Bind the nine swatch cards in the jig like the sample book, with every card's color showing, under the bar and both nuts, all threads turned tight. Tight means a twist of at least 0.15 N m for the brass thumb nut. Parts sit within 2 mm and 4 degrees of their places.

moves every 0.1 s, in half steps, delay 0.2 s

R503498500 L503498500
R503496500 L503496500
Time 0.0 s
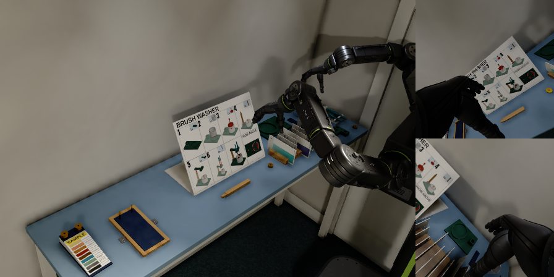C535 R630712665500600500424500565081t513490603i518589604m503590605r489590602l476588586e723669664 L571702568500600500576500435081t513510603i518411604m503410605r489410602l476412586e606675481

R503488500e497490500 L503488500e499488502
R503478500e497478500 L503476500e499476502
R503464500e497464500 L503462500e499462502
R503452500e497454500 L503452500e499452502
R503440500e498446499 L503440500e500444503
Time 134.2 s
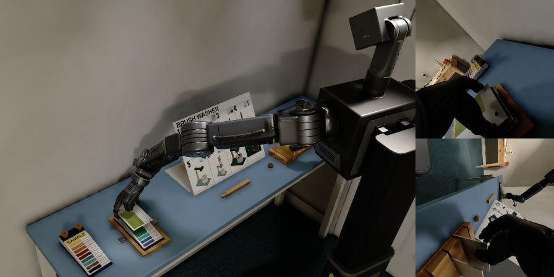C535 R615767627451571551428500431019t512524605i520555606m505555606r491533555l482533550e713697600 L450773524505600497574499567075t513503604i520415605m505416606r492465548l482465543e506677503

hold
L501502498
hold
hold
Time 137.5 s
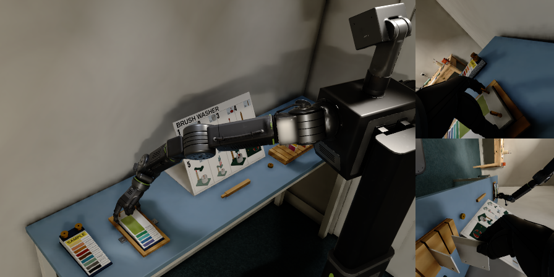C535 R615748627451571551428499431000t512533605i520543606m505544605r492535547l482535543e718686604 L450779524505600497574499567081t513508604i519411604m506413606r492464548l482465543e508682506

R468388466482466534500 L507446500501500498500r500500502
R451402459480462540500 L514426501505500496500r500500502l501500501
R428424446480466537500 L536414509514498491500l501501502
R405444437482470534500 L561416518526496485500
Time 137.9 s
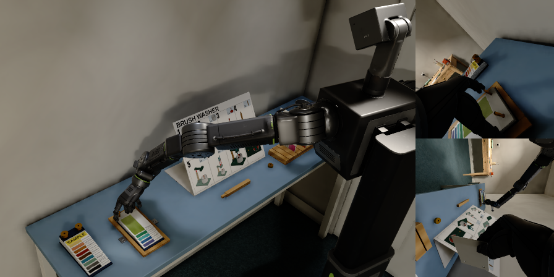C535 R612728624437568539437486423000t512533605i520543606m505544605r492536547l482535543e721681603 L450774524505600497574499567081t513511603i519410604m506411606r492466552l482467547e507678504

R382466427486478525500 L594428531540494477500r500500502
R367482421490482520500 L620442540549492471500l500499501
R358490416491486516500 L638452543555490466500
R356494415491486516500 L645458546559490464500
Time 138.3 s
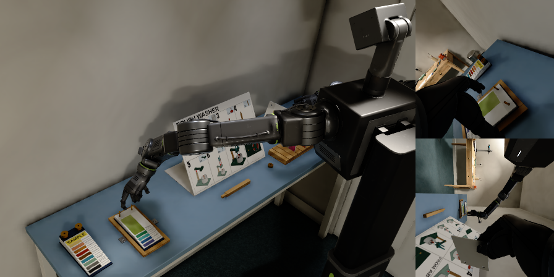C535 R597717613420557519457467416000t512533605i520543606m505544605r492536547l482535543e712689606 L459761528511599510572485567081t513511603i519411604m506411606r492466554l482468549e505667490

R365494420492488514500 L647460550560490463500
R381496426493490512500 L647458554560490463500
R407496443496492509500 L639452564556490465500
R437498461 L631444572551492468500
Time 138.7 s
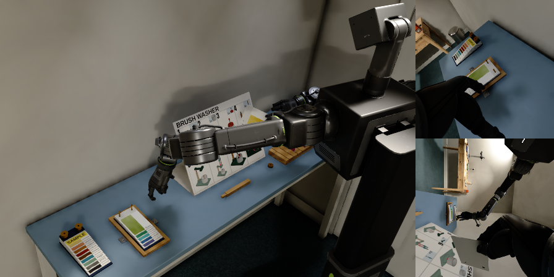C535 R573715599414551509467459415000t512533605i520543606m505544605r492536547l482535543e691699610 L482753537527587541563452561081t513511603i519411604m506411606r492466555l482467550e508662474

R468498479499498504500 L618434586546492472500
L607428595542494474500
L598424603540494477500
L595422606538494479500
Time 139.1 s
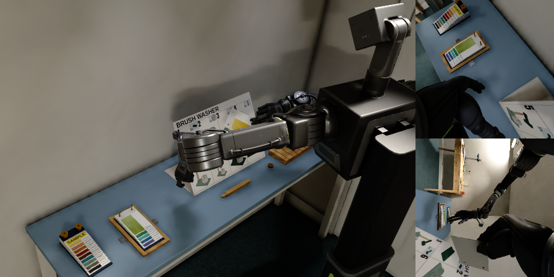C535 R560715591412547504472456415000t512533605i520543606m505544605r492536547l482535543e678702610 L504744549538565566549425545081t513511603i519411604m506411606r492466555l482467550e510660467

R501500498 L594420608537494478500
L593420607537496478500e479502554
L586426599533496480500e479496559
L576434589530496483500e483498560
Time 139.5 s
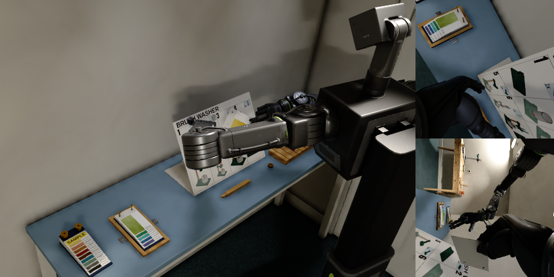C535 R559715591412547505472456415000t512533605i520543606m505544605r492536547l482535543e677703610 L520731567542544580538412529081t513511603i519411604m506411606r492466555l482467550e509660471

L560450567522496487500
L544464545517498490500
L525480524
hold
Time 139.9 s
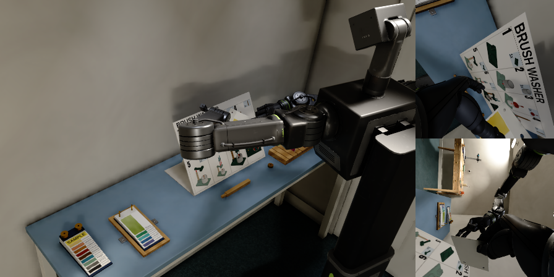C535 R559715591412547505472456415000t512533605i520543606m505544605r492536547l482535543e677703610 L533719583543525587528405513081t513511603i519411604m506411606r492466555l482467550e506660480

hold
hold
R503498500
hold
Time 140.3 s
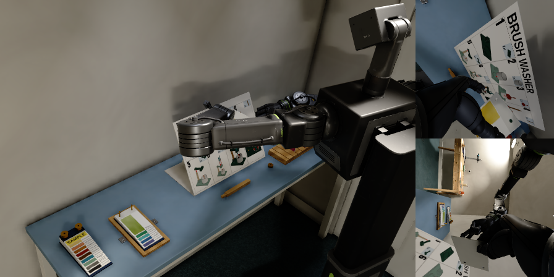C535 R559715591412547505472456415000t512533605i520543606m505544605r492536547l482535543e677703610 L535716586543520588525404510081t513511603i519411604m506411606r492466555l482467550e505660482

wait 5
Rt501511496m500496499
hold
hold
hold
hold
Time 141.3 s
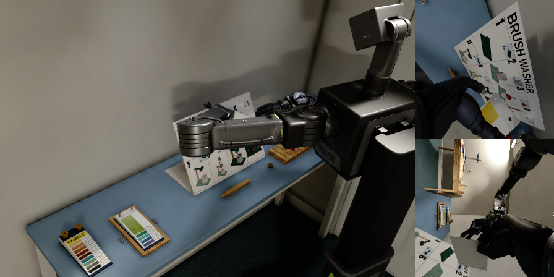C535 R559715591412547505472456415000t512533604i520543606m506545606r492536547l482535543e677703610 L535716586543520588525404510081t513511603i519411604m506411606r492466555l482467550e505660482

Rm499494497
hold
hold
hold
hold
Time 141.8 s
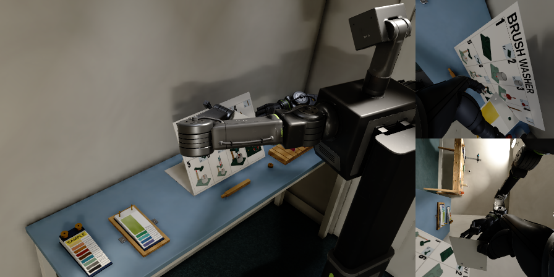C535 R559715591412547505472456415000t512533604i520543606m506545606r492536547l482535543e677703610 L535716586543520588525404510081t513511603i519411604m506411606r492466555l482467550e505660482

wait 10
L504500501501498498500
L506504505504498495500
L509508512506496492500
L511514518508494489500
L516516525510494487500
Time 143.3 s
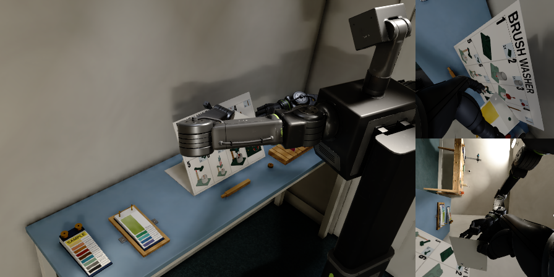C535 R559715591412547505472456415000t512533604i520543606m506545606r492536547l482535543e677703610 L536717587543519588524403509081t513511603i519411604m506411606r492466555l482467550e505661482

L518516529508496489500
L519510532505496494500
L519504532498496499500
Rt502510497m499493497 L517500528490496503500
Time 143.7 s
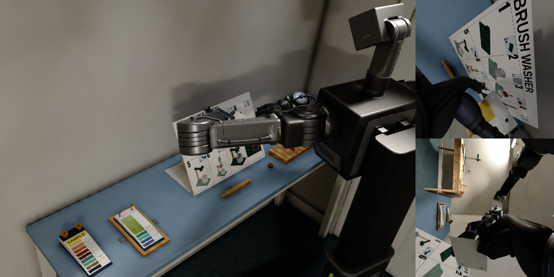C535 R559715591412547505472456415000t512533604i520543606m506545606r492536547l482535543e677703610 L538719591541511590517402505081t513511603i519411604m506411606r492466555l482467550e504663486

L513498522485496506500
L511496518481498508500
L510494513480498510500
L508494506483498510500
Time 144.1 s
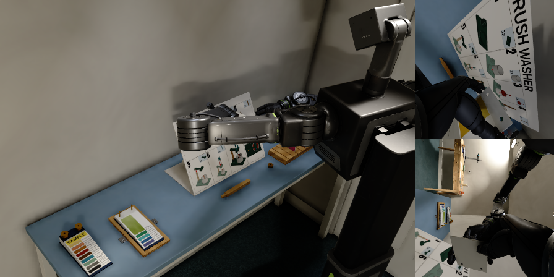C535 R559715591412547505472456415000t512533605i520543606m506544606r492536547l482535543e677703610 L540720596539515591518402509081t513511603i519411604m506411606r492466555l482467550e504664493

L506494502488498506500
L504496501
hold
L503498500499500502500
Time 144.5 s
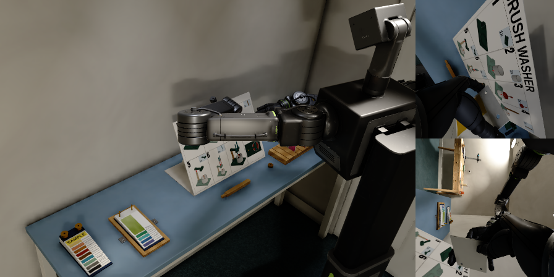C535 R559715591412547505472456415000t512533605i520543606m506544606r492536547l482535543e677703610 L541720597537527589522404519081t513511603i519411604m506411606r492466555l482467550e504663498

hold
hold
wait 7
Ri499496498
hold
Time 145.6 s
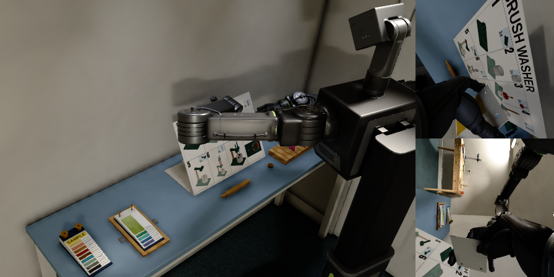C535 R559715591412547505472456415000t512533605i520543606m506544606r492536547l482535543e677703610 L541719598537528589523405520081t513511603i519411604m506411606r492466555l482467550e503663498

hold
hold
hold
hold
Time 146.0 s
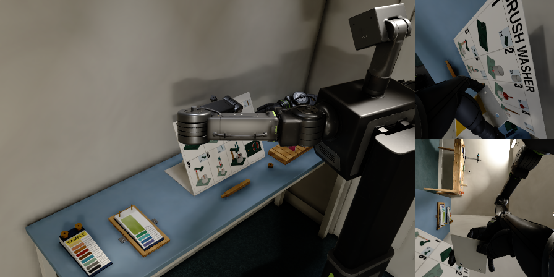C535 R559715591412547505472456415000t513533605i520544606m506544606r492536547l482535543e677703610 L541719598537528589523405520081t513511603i519411604m506411606r492466555l482467550e503663498

L503500500498500499500
L503500500496502499500
hold
L503500500494502501500
hold
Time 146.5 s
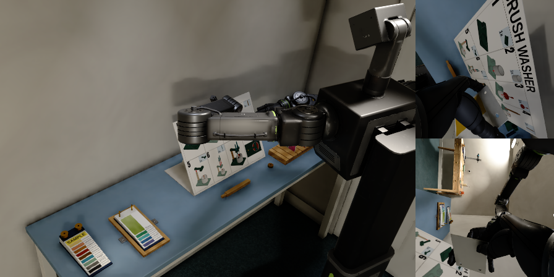C535 R559715591412547505472456415000t513533605i520544606m506544606r492536547l482535543e677703610 L541720598537529588523405521081t513511603i519411604m506411606r492466555l482467550e503663499

hold
hold
hold
Lt499489502i501508501m500505500
Lm500511500
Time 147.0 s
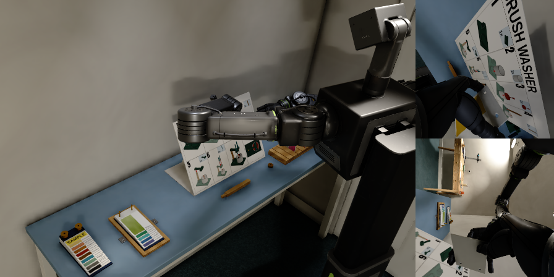C535 R559715591412547505472456415000t513533605i520544606m506544606r492536547l482535543e677703610 L541720598538531587523406523081t513511603i519411604m506411606r492466555l482467550e503662500

Li500507501
Lt500495501i500502501m500498500
Lt501491502i499505502m500496500r500500498l500500499
Lt501490502m500497500l500500498
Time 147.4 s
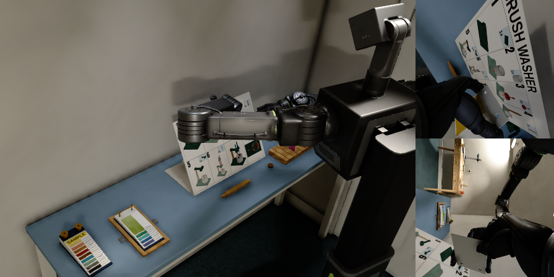C535 R559715591412547505472456415000t513533605i520544606m506543606r492536547l482535543e677703610 L541720598538531587523405523075t512505604i520416605m506420606r492466555l482467550e503662500

Li500507501m499501500r500500497
Lt500491501l501500498
Lr500500498l501500498
Lm500501500r500500498
hold
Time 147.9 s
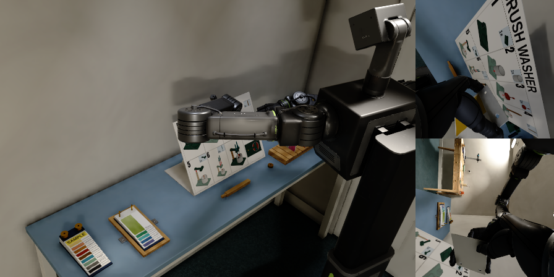C535 R559715591412547505472456415000t513533605i520544606m506543606r492536547l482535543e677703610 L541720598538531587523405523075t513504604i520415605m505417606r492466552l482467548e503662500

Lr500500498l500500498
Ri499496499m499494496
hold
Rt501508497i499497499m499495497 Lr499499499l500499499
Rt500503499i500499499m500498499
Rt500499500i500500499m500500501
Rt500499500i500501500m500501500
Rt500498500i500502500m500502500
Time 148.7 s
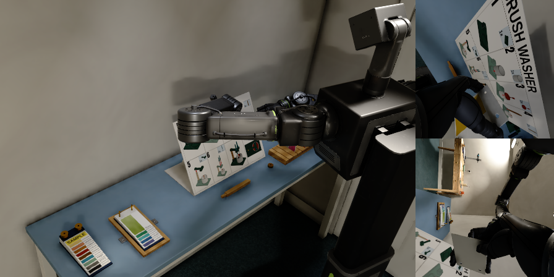C535 R559715591412547505472456415000t513533605i521544606m506544606r492536547l482535543e677703610 L541720598538531587523405523075t513504604i520415605m505417606r492465549l482466544e503662500

Rt500498500i500503500m500503499
Rt500495500i500506500m500507500r500499501l500500501
Rt500492500i499509500m500510500r500498503
Rt500494500m499508500r500499505l500499503
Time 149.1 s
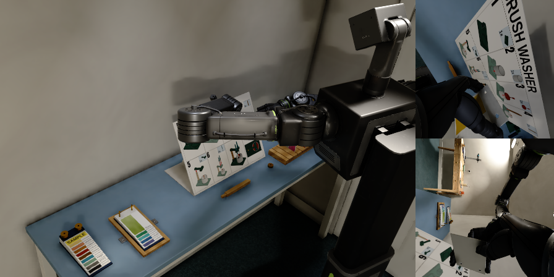C535 R559715591412547505472456415002t513531605i521546606m506545606r492536547l482535543e677703610 L541720598538531587523405523075t513504604i520415605m505417606r491465549l482466544e503662500

Rr500499504l501498505
hold
Rr500501503l500500502
Rr500501503l500500501
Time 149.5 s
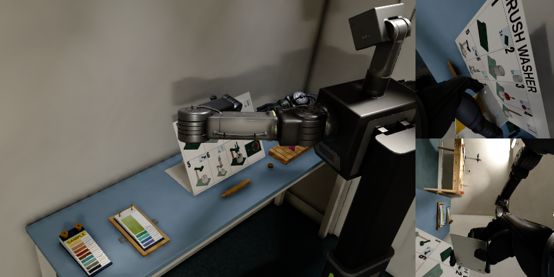C535 R559715591412547505472456415019t513524605i520555606m505555606r492534551l482534545e677703610 L541720598538531587523405523075t512504604i520415605m505417606r491465549l482466544e503662500

Rl500500501
Lt502492501i499507502r500499499
Rr500499501l500500501
Rl500500501
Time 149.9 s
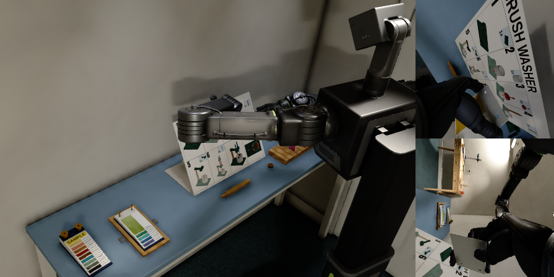C535 R559715591412547505472456415019t513523605i520555606m505556606r492535554l482533548e677703610 L541720598538531587523405523075t512504604i520415605m505417606r491465549l482466544e503662500

R504498498
R507496498
R517492498
R530486500
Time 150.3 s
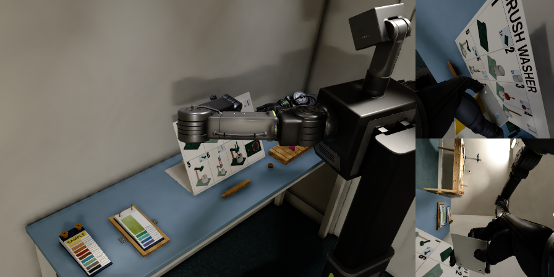C535 R559715591412547505472456415019t513523605i520555606m505556606r492534555l482533549e677703610 L541720598538531587523405523075t513504604i520415605m505417606r491464548l482466544e503662500

R551482505501500498500 L499502494497502500500
R570480517502502497500 L492506484496502502500
R592486537505506494500 L476516462492502504500
R608496556504508491500 L458528439487504508500
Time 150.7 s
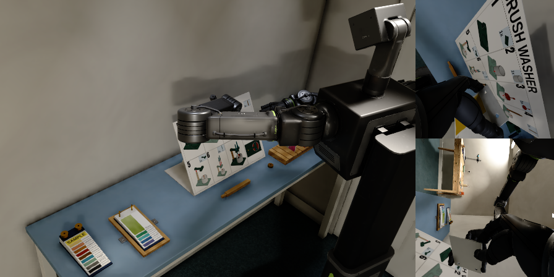C535 R563713591412547505472456415019t513523605i520555606m505556606r492534555l482533549e681701610 L541720597538531587523406523075t513504604i520415605m505417606r491464548l482466544e503662499

R622506574507512488500 L439542412480506513500e503490435
R630512587508514486500 L423552393476506515500
R631518595509514484500 L414558381472506517500
R630524597509516484500 L410562376472506517500
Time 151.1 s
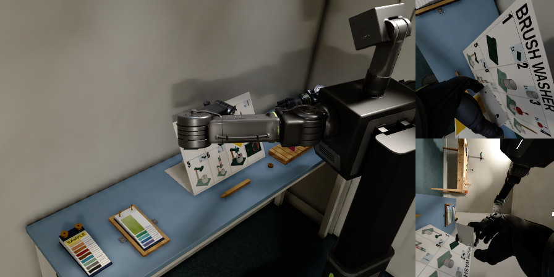C535 R583712602415551511465461415019t513523605i520555606m505556606r492534555l482533549e698695610 L533726587539540583528409531075t513504604i520415605m505417606r491464548l482466544e504661492

R625538596512518481500 L408564372471508518500
R618556593511520478500 L407564373471508518500
R607576590514524475500 L406562375468508519500
R597590587516526472500 L402560380466508519500
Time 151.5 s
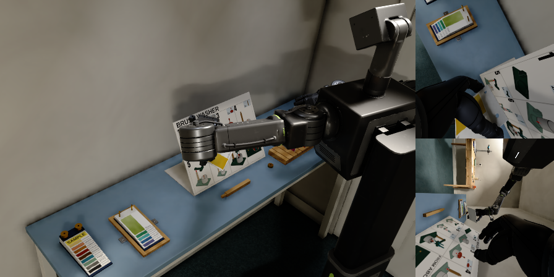C535 R604717618422558522454470417019t513523605i520555606m505556606r492534555l482533549e715687605 L517737566537556574538418543075t513504604i520415605m505417606r491464548l482466544e506661477

R591602585517528470500 L392556387462510521500
R586606582517528470500 L383552400456510525500
R576606572515526474500 L370546413450512530500
R563604559514522478500 L363542423446514535500
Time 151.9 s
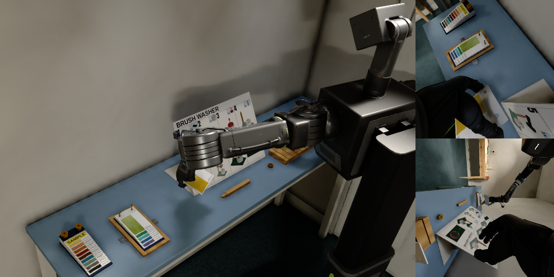C535 R621733634436567538438485423019t513523605i520555606m505556606r492534555l482533549e722683601 L500748545534573559549433555075t513504604i520415605m505417606r491464548l482466544e509660469

R545594541509516484500 L357538428443516537500e478512566
R529580524506510489500 L356538432443516537500
R516558509 L364540438445514537500
R508540503 L379544445450512533500
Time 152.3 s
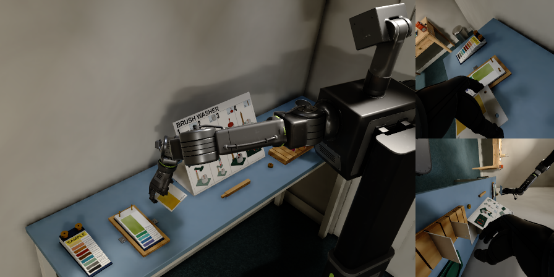C535 R631750644449570550429498430019t513523605i520555606m505556606r492534555l482533549e722685600 L477756531522592531564462566075t513504604i520415605m505417606r491464548l482466544e507662475

L408550459461510526500
R501508498 L436552472473506520500t500492501
L465546486485504514500
L485538494
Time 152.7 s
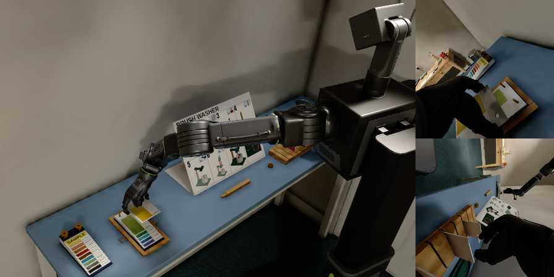C535 R632757645451571551428500431019t513523605i520555606m505556606r492534555l482533549e720689600 L457764521508600504573491568075t513504604i520415605m505417606r491464548l482466544e505666488

L496524499
L500512500
L502504501500500500500
hold
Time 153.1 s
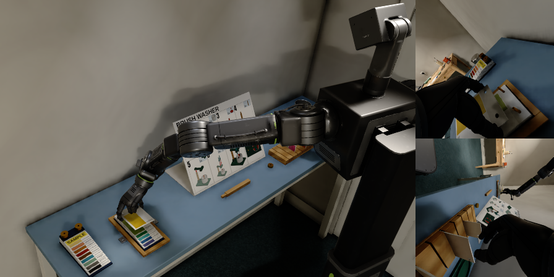C535 R632757645451571551428500431019t513523605i520555606m505556606r492534555l482533549e720689600 L454771519504600499574497567075t513504604i520415605m505417606r491464548l482466544e505672495

hold
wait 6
R501506498 L499500502
R502514497 L495500506502500501500
R502526497 L490502513504500501500
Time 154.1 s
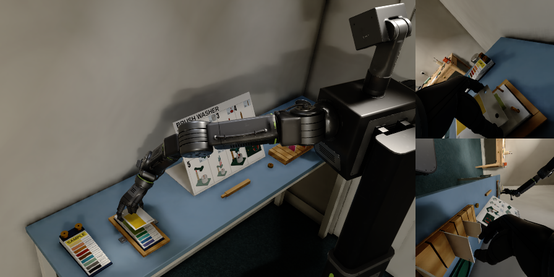C535 R632757645451571551428500431019t513523605i520555606m505556606r492534555l482533549e720689600 L454771520504600499574497567075t513504604i520415605m505417606r491464548l482466544e505672496

R502534497502500501500 L486502519507500500500
R501540498 L484504521507500500500
R501540498 L486504519506500502500
R501534498 L489504514
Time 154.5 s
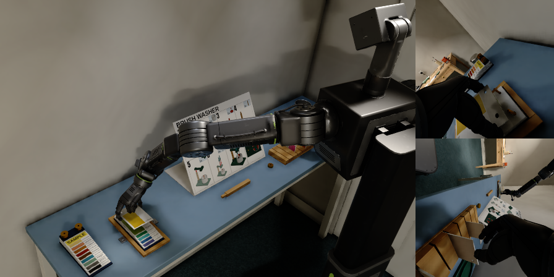C535 R632760645451571551428500431019t513523605i520555606m505556606r492534555l482533549e719692599 L452772521504600501574496567075t513504604i520415605m505417606r491464548l482466544e505673498

R502524497 L494502508
L499502502
L501504498
L501506498
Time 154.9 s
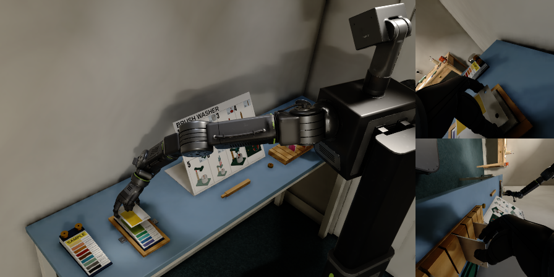C535 R632766645451570551428500431019t513523605i520555606m505556606r492534555l482533549e717696598 L450773524504600504574495567075t513504604i520415605m505417606r491464548l482466544e506675500

L501506498
L503506500
L501506498
L501504498
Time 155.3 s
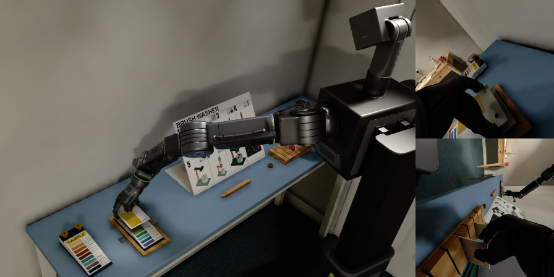C535 R632767644451570551428500431019t513523605i520555606m505556606r492534555l482533549e716696598 L450774524504600504574495567075t513504604i520415605m505417606r491464548l482466544e506676501

L501502498
hold
hold
hold
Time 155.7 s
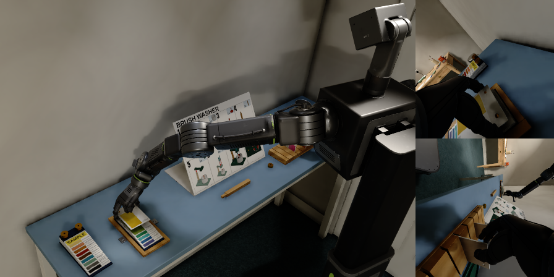C535 R632767645451570551428500431019t513523605i520555606m505556606r492534555l482533549e716696598 L450775524504600504574495567075t513504604i520415605m505417606r491464548l482466544e506677502

Rt500507500i500494500m500494500 L503500500t500491501i499509501m500501500l500499499
L503502500t500490501r500500499
Rt500507499i500494499m500494499 L501506498
Rt500507499i500493499m500493499 L501508498
L501510498
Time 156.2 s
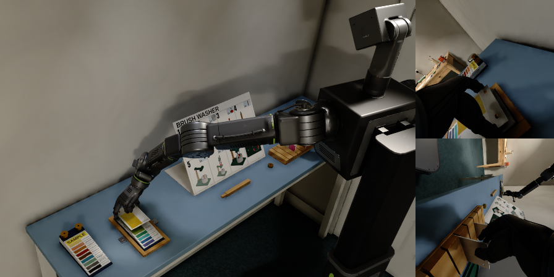C535 R632767645451570551428500431014t513526605i520553606m505553606r492534555l482533549e716696598 L450775525504600504574495567075t512504604i520416605m505418606r491464548l482465544e506677502

Ri500496500m500495500 L503510500
Rt500499500i500496500m500495500 L501508498
Rt500504499i499499500m500498499 L501506498
Rt501509497i499498499m500498498r500500498l500500498
